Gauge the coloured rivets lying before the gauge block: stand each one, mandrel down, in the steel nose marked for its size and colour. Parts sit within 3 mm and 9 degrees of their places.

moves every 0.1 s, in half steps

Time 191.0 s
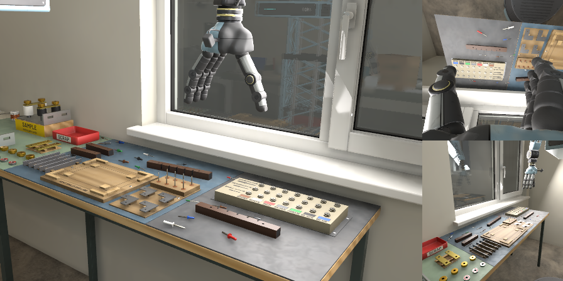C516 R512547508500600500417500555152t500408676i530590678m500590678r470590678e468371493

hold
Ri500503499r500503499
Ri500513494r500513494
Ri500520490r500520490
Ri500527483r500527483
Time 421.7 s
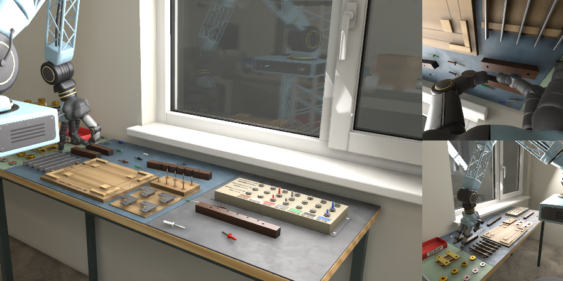C516 R393613629534594502421527555015t500480658i530625657m500518660r470624657e398446579

R522472504
R515482507
hold
hold
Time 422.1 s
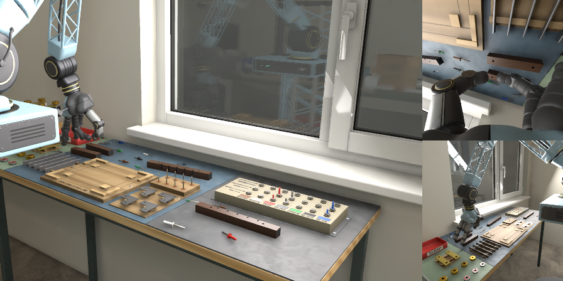C516 R396609630534594502421527555015t500480658i530625657m500518660r470624657e400444577

hold
hold
hold
R498494500494490501500
R496490499487478502500e523502496
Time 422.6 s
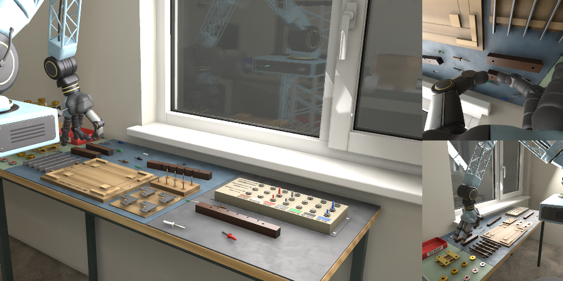C516 R396609629534594501420528553015t500480658i530625657m500518660r470624657e400444577

R486488501483464503500e531506497
R475490504479454506500e530512501
R462492509474446508500e530518505
R455494514472442511500
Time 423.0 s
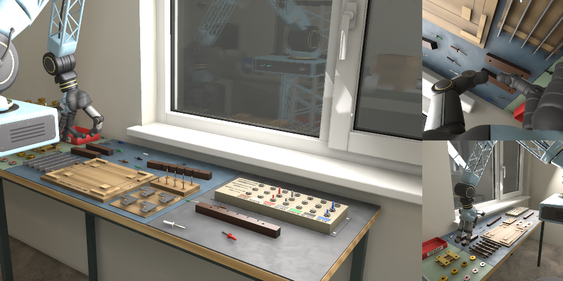C516 R391607630531595497407531522015t500480658i530625657m500518660r470624657e406446577

R450498516473440513500
R448500519475438516500
R446504517475438516500
R444506518476438518500
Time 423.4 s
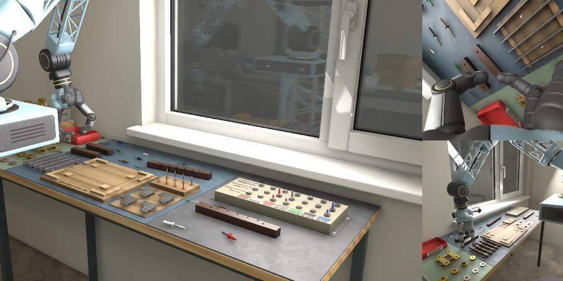C516 R381607633524597491405521475015t500480658i530625657m500518660r470624657e412453580

R444508518478440520500
R446506519480440523500e541556522
R446508521481438525500
R448512519483438527500
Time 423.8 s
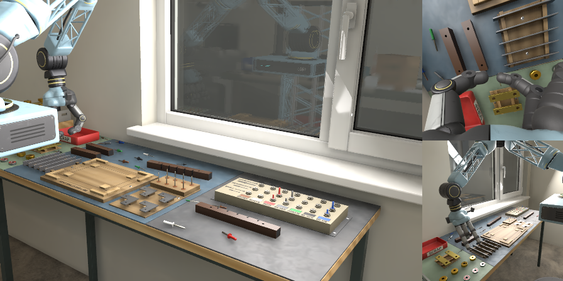C516 R369608637514598485423501436015t500480658i530625657m500518660r470624657e419464585

R448514517485440528500
R452516518486442530500
R461516515491446529500
R469518513493454527500
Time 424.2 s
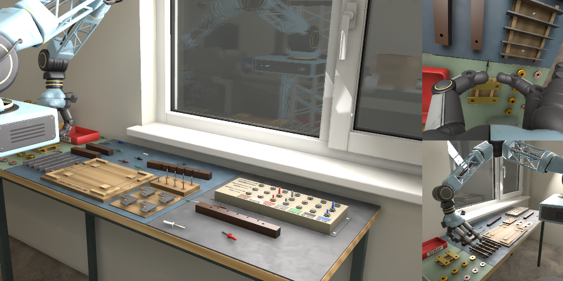C516 R360611640504598479453483413015t500480658i530625657m500518660r470624657e426477589

R479516506496464522500
R489514504497476516500e528544505
R496508501498488510500e520528502
hold
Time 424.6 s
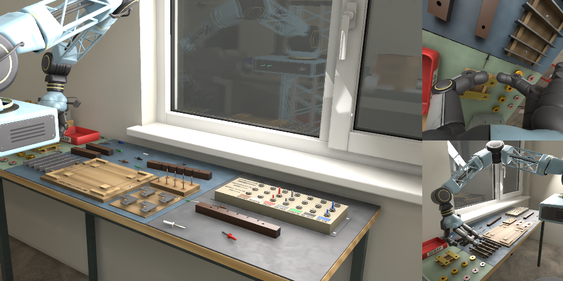C516 R356614641495597476477475406015t500480658i530625657m500518660r470624657e431486591

hold
hold
hold
hold
R515510495
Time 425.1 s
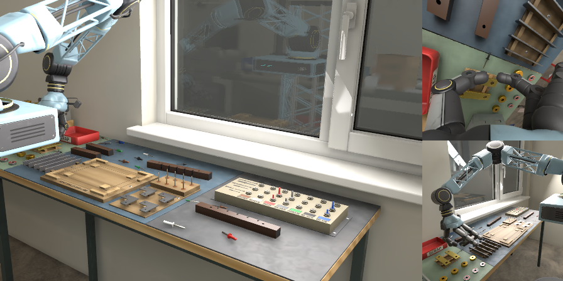C516 R356614642495597476477475406015t500480658i530625657m500518660r470624657e431486591

R528522489
R537530486500502500500
R533530488
R520530491500502500500
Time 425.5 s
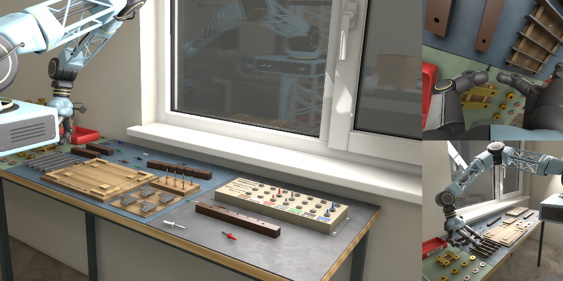C516 R362619639495597476476475406015t500480658i530625657m500518660r470624657e434487589

R509530496
R500526500
R500520500
R500514500
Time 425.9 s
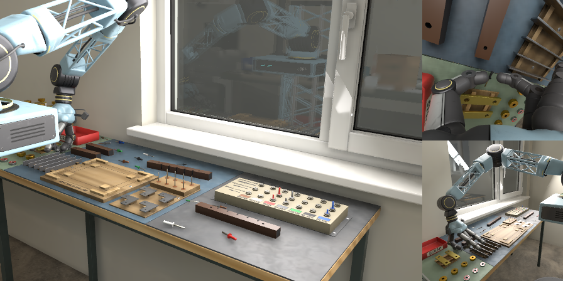C516 R363624639494597476476475406015t500480658i530625657m500518660r470624657e435491590

R500512500
hold
hold
hold
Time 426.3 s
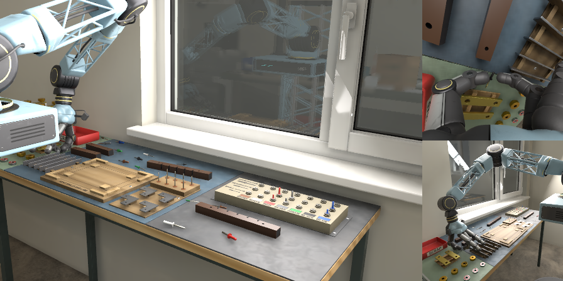C516 R363625639495597477476477406013t500481657i530625657m500518660r470624657e434490590

R500506498t500503501m500497500
R500502498t500504501m500495500
Rt500504501
R501504496t500504501m500495500
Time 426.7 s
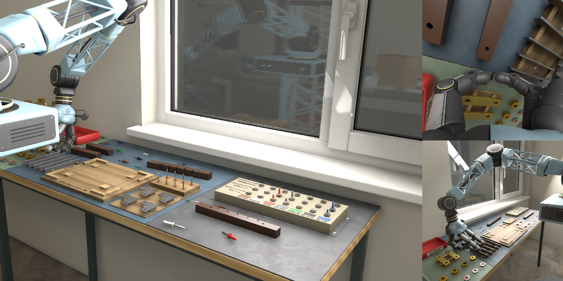C516 R363625640495597477476476406006t500484657i530625657m500514660r470624657e434490590

Rt500504500m500495500
Rt500504500m500495500
Rt500504500m500495500
Rt500504500
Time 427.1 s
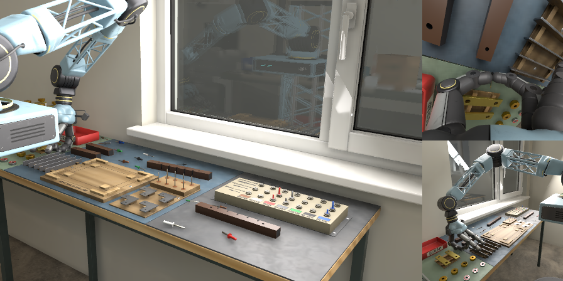C516 R363625640495597477476476406000t500488658i530625657m500509660r470624657e434490590

Rt500500499m500498499
Rt500502498i500496503m500495497r500497502
Rt500504497i500493506m500492495r500493506
Ri500492506r500492506
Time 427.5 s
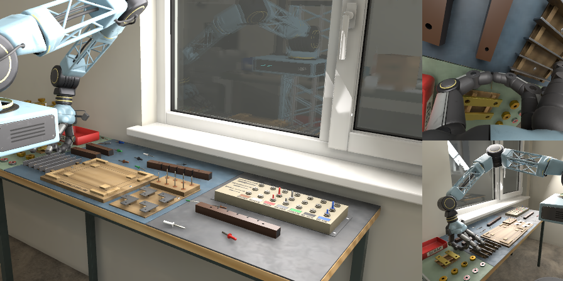C516 R363625639495597477476476406000t500488657i530621660m500509660r470621660e434491590

R500496498i500492506r500492506
R500488498i500492506r500492506
R500478498i500492505r500492505
R500472500i500492505r500492505e505490493
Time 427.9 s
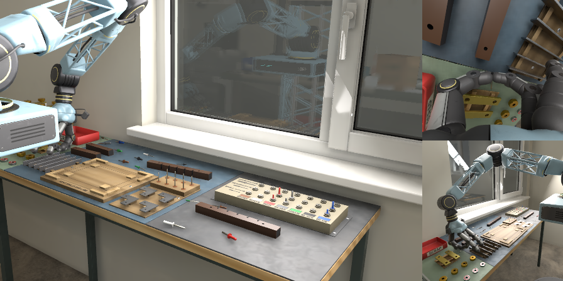C516 R363623639495597476476475406000t500488657i530611667m500508660r470611667e435489589

R500480500i500492505r500492505
Ri500492505r500492505
Ri500492505r500492505
Ri500492504r500493504
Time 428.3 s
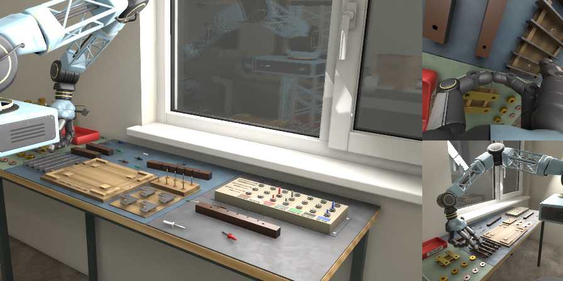C516 R363620639494597476476475406000t500488657i530601673m500508660r470601674e435488589

hold
R509494494
R525482484501500496500
R550472472499502496500i500498501m500492495
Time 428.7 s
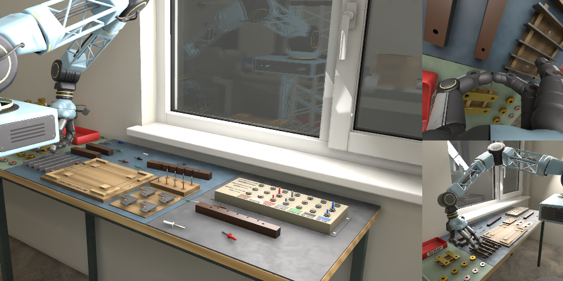C516 R366619638495597476476476406000t500488657i530596676m500508660r470597676e437486587

R572470458499506496500
R590474449498522498500e560458438
R595478446498544500500e571458423
R591482447498560502500e574462418
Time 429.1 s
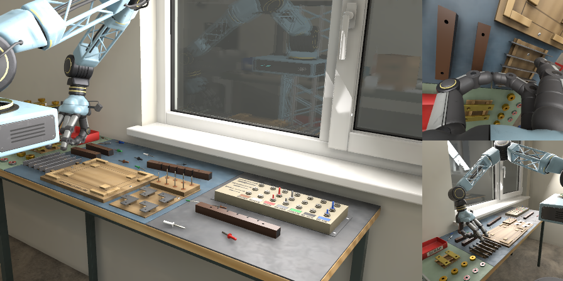C516 R382614629494597476461476411000t500488657i530595676m500508660r470597676e447477575

R588486451497566504500
R584486452497566504500
R582488452497566504500
R579488453497566504500
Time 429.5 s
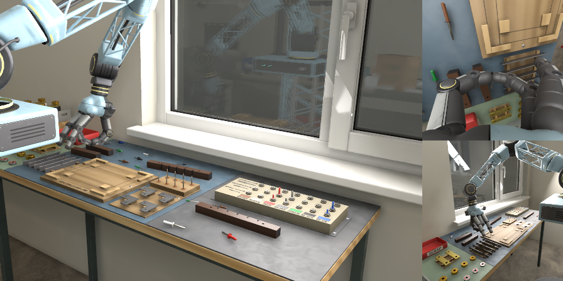C516 R399611619481596481426474438000t500488657i530594677m500508660r470597676e460469558

R577490455497568504500
R575490456497568504500
R573492456497566504500
R573492456497564506500
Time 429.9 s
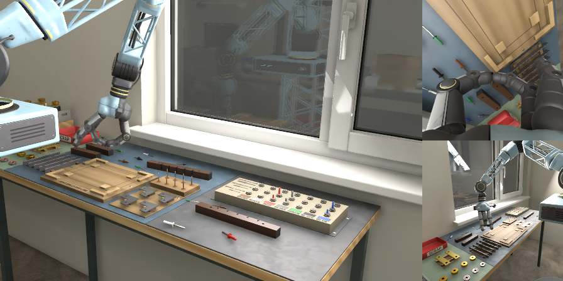C516 R414609610472596491407471479000t500488657i530594677m500508660r470597676e467462541

R573492456497566506500
R571492458497566506500e521474416
R568492459497566504500e514474421
R568494459497566506500e509474424
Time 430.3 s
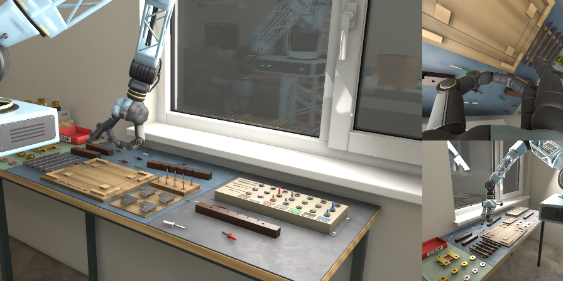C516 R428607602468595504408468524000t500488657i530594677m500508660r470597676e471456525

R569494457499566506500e503472427
R567494457499564506500e500472431
R567494457499564506500e499474435
R566494461499566506500e497476438
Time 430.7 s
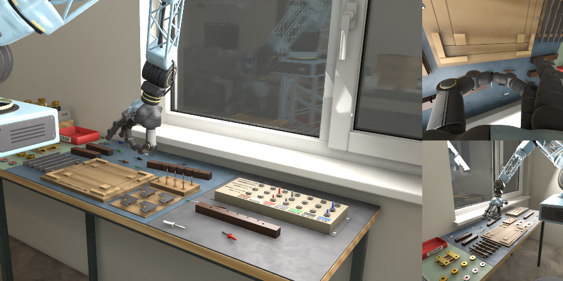C516 R440606595468593516427465558000t500488657i530594677m500508660r470597676e471451511

R566494459499566506500e494476440
R566494459499566506500e492478444
R568494459499566506500e491478446
R567496457501566506500
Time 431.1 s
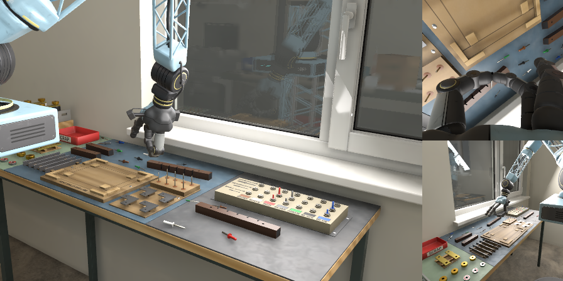C516 R456605586476592530468463587000t500488657i530594677m500508660r470597676e470446499

R567494457501566506500
R567496457501566506500
R566496459503566507500
R568496459503566505500
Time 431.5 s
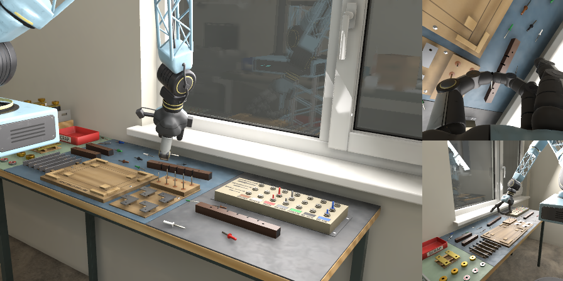C516 R470604578488591540513461591000t500488657i530594677m500508660r470597676e468443489

R571494458505566505500
R568496459505564505500
R571496458507564505500
R571496458507566505500
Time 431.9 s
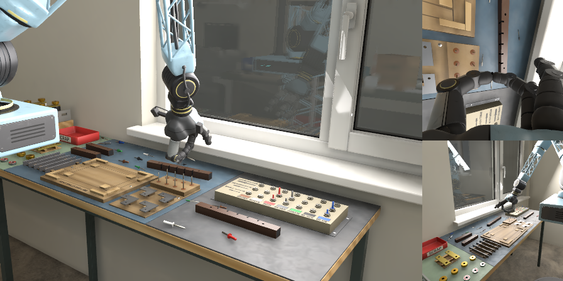C516 R485603569504589546553459574000t500488657i530594677m500508660r470597676e467442482

R571496456509566506500
R573496456509566504500
R575496456512566502500
R574496458512566502500
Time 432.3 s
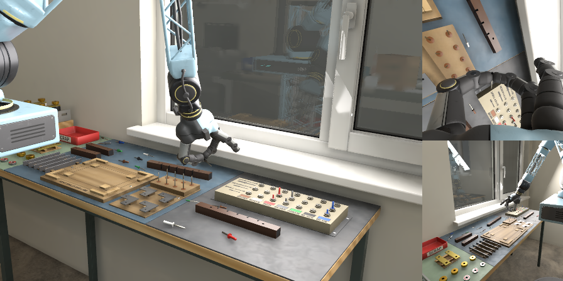C516 R500602560522586546582458539000t500488657i530594677m500508660r470597676e466442474

R575498456514564502500
R575498456514564500500
R577498455516564499500
R577498457517564497500e517530462
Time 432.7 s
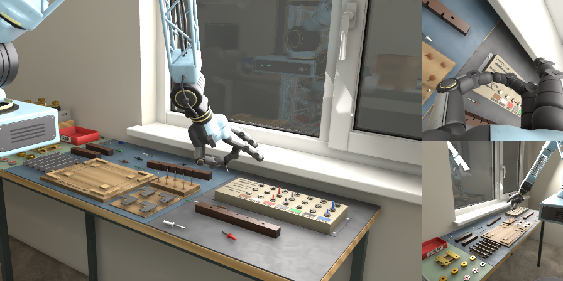C516 R516602551541582540591458494000t500488657i530594677m500508660r470597676e468445468

R579498455519564497500e521536461
R561500466515550497500e517530473
R531500483509526497500e511518486
R509500497e505506497
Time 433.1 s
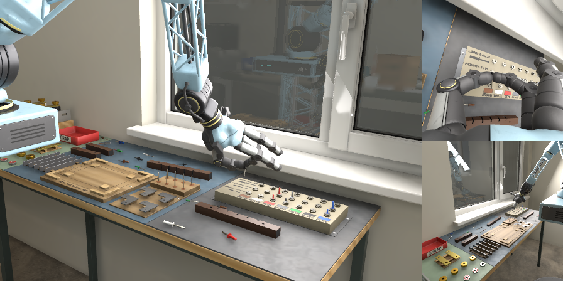C516 R529602544554578532582460460000t500488657i530594677m500508660r470597676e471451462

Re502500500
hold
R504500499500504498500
R529498483509524497500
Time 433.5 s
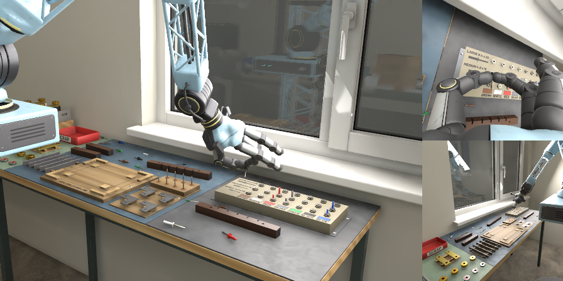C516 R529601544555577532582459459000t500488657i530594677m500508660r470597676e472451462

R561500466517548495500e519538471
R581502456522560492500e527554462
R583502456524562488500e530560467
R583500456525562486500e532564469
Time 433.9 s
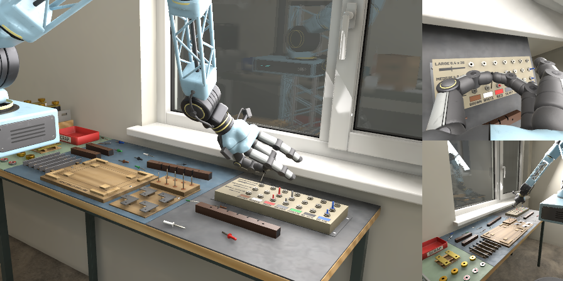C516 R543601536567571520559464427000t500488657i530594677m500508660r470597676e476460456

R583502454525560484500e533568473
R585504454526560482500e536574478
R585504456526558478500e537580484
R585506456529558477500e536586490
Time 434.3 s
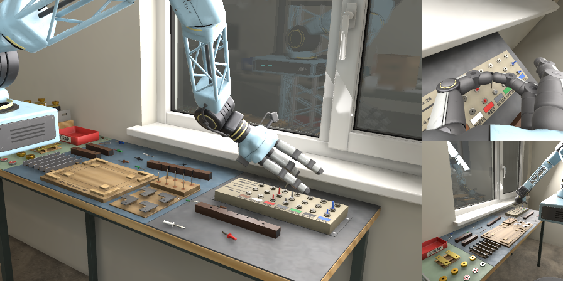C516 R561602526579561501520476405000t500488657i530594677m500508660r470597676e483474451

R583508456527556474500e535588496
R578510459523548476500e531582497
R569512464518538479500
R556518471511524484500
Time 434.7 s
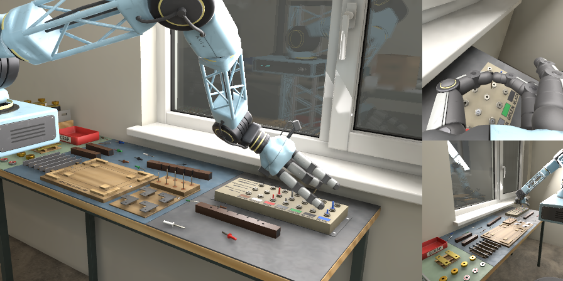C516 R575603518584552484487490401000t500488657i530594677m500508660r470597676e489490450

R540518481506512491500
R522512490501504496500
hold
R500500500
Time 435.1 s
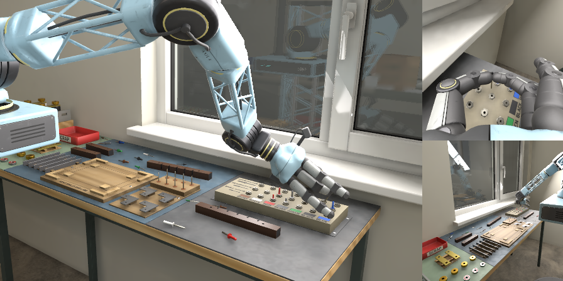C516 R582606514585548479479495402000t500488657i530594677m500508660r470597676e490494451

hold
hold
R487502502501500504500
R477504502502500511500
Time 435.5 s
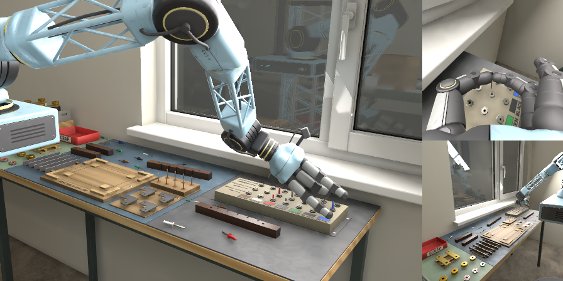C516 R581607514584549479479495402000t500488657i530594677m500508660r470597676e490494451

R480506500
R494508501
R500512500
R502510500
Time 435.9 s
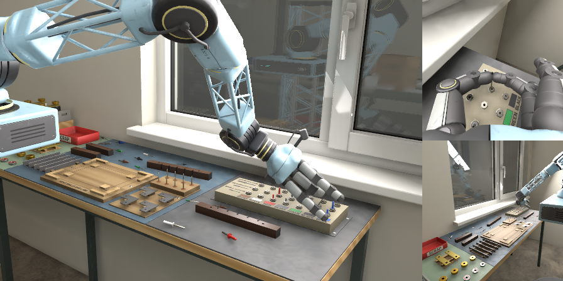C516 R579609514583552479479495402000t500488657i530594677m500508660r470597676e490494450

R500508498
R502506500
R500504500
R496504501
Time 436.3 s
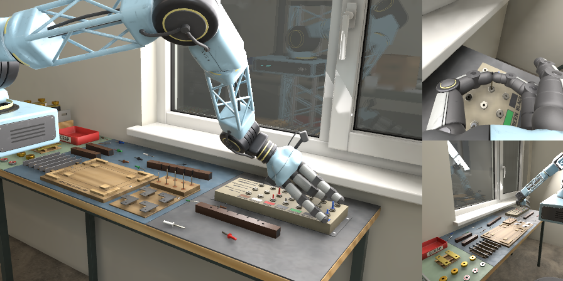C516 R579610514583552479479495402000t500488657i530594677m500508660r470597676e490495451

R489502502
R486500501
R484496501
R484496501
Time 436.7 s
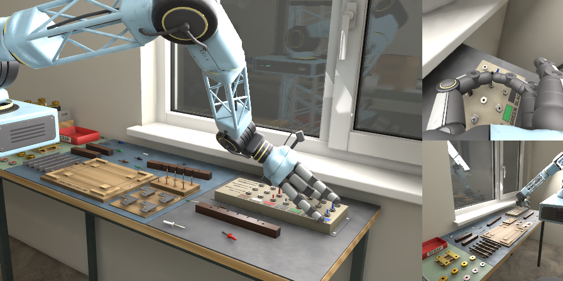C516 R576610514583552479479495402000t500488658i530594677m500508660r470597676e490494450

R485498503
R487500502
hold
hold
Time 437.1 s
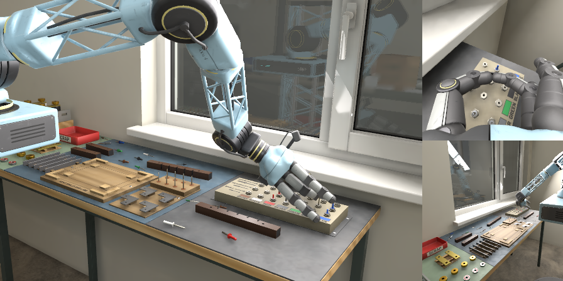C516 R574610515583552479479495402000t500488658i530594677m500508660r470597676e490494450

hold
R498508502e503512496
R498516500
R498520500
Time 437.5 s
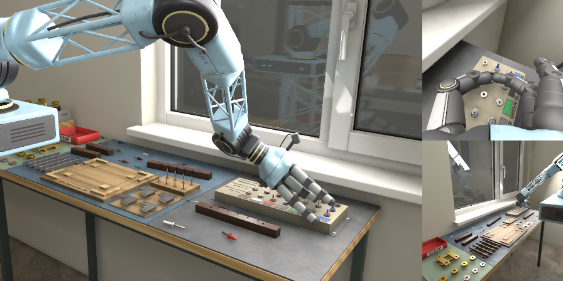C516 R574612515583552479479495402000t500488658i530594677m500508660r470597676e490495450

R500516500
hold
R500504500
hold
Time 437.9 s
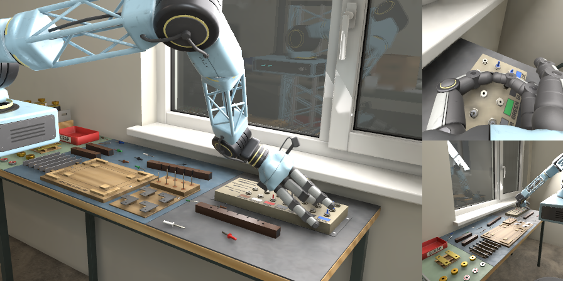C516 R574613515583552479479495402000t500488658i530594677m500508660r470597676e491497450

hold
Rt500502499m500496497
R500500500t500500499m500499500
Rt500499500m500501500
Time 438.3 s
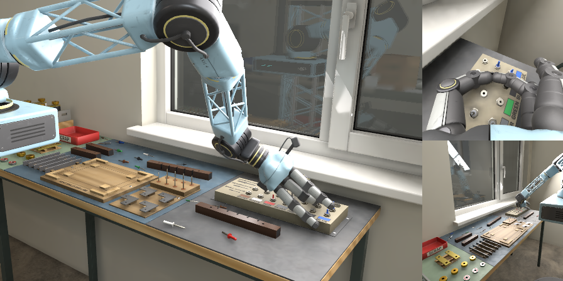C516 R574614515583552479479495402000t500488658i530594677m500508660r470597676e491497450

Rt500497500i500513494m500504500r500511494
R500500500t500493501i500517491m500508500r500516490
Rt500493500i500516490m500508500r500516490
R498492500t500495500i500513491r500515489
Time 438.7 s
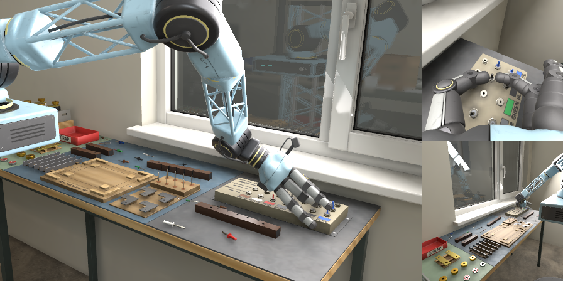C516 R574614515583552479479495402011t500481658i530611667m500516660r470613666e491497450

R496480501t500498500i500513490r500512490
R493466503i500511491r500509493
R493462505
R495472503r500502498
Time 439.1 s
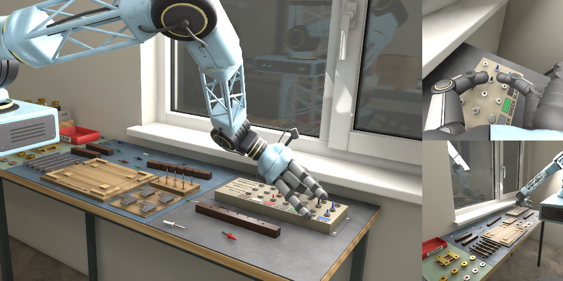C516 R573607515583552479479495402014t500480658i530624658m500518660r470625657e490493450

hold
Rr500501499
Rr500505496
Rr500505496
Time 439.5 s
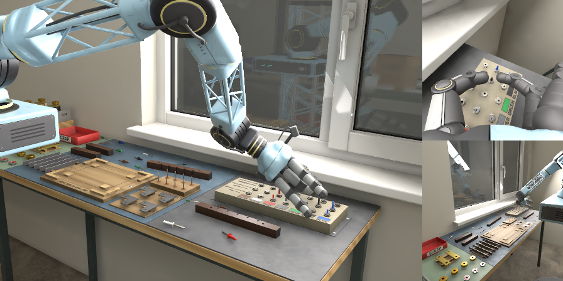C516 R573607515583552479479495402014t500480658i530624657m500518660r470624658e489491450

R498498498498496502500r500502498
R493496495491486504500
R483494493482474509500r500501499e482464485
R475492493476462512500
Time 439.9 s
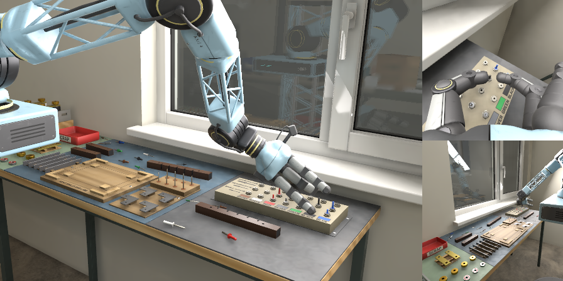C516 R571606515583554485491486401014t500480658i530624657m500518660r470623659e488488449

R468492498471454513500r500503497
R462492505467448512500
R455496512463444514500
R454496516463442514500e472434511
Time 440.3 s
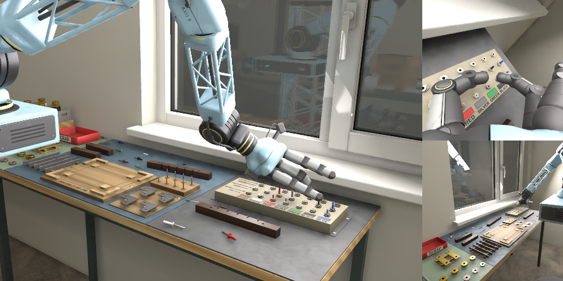C516 R563605516581559502529463412014t500480658i530624657m500518660r470622659e482475449

R452496520463442512500e471438513
R451498522466442510500e473440517
R451498526466442510500e473442526
R451496526466442508500e474442530
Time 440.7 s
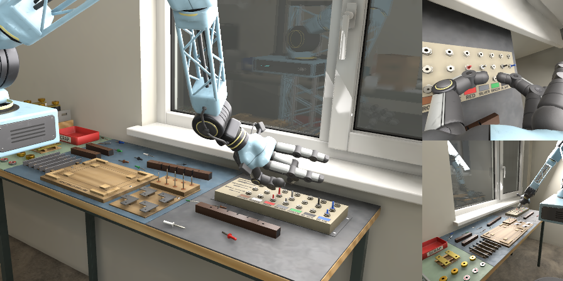C516 R554605521574565516559449437014t500480658i530624657m500518660r470622659e477463453

R448498527466440506500e476448534
R448500531466440506500e477452537
R448500531466440506500e479456539
R447498533469440505500e480458541
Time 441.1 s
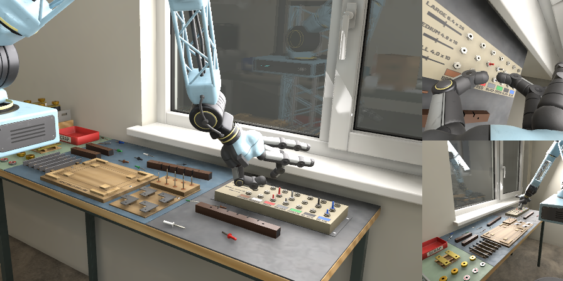C516 R542605528560574529579441487014t500480658i530624657m500518660r470622659e472453460

R449498536471438503500e481462539
R449502538471438503500e483468540
R449502538471438503500
R446500539473436503500
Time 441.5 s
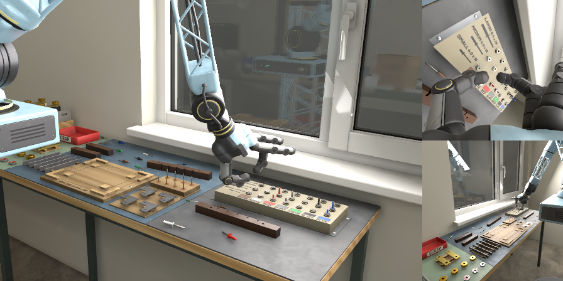C516 R531605536545582536575444534014t500480658i530624657m500518660r470622659e469446468

R446500539473436501500
R446500539475436502500
R446502543475436502500
R448502543477436502500
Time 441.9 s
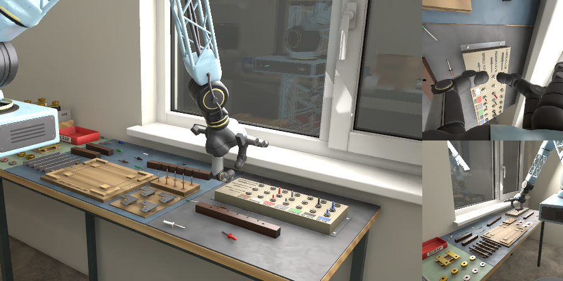C516 R520606544528589537551454573014t500480658i530624657m500518660r470622659e466442476

R448502543479436502500
R445502545479434502500
R445502545482434501500
R445504547482434501500
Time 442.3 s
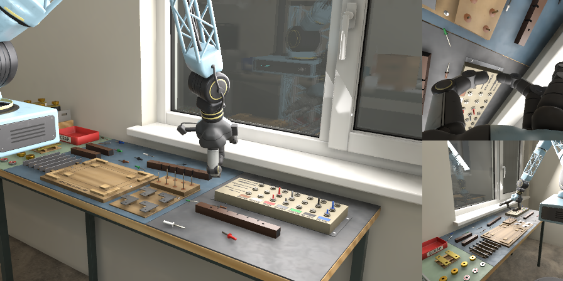C516 R508606553511594533511466593014t500480658i530624657m500518660r470622659e466442482

R445504547481434503500
R445504549483434503500
R444504551483434503500
R442504551485434505500
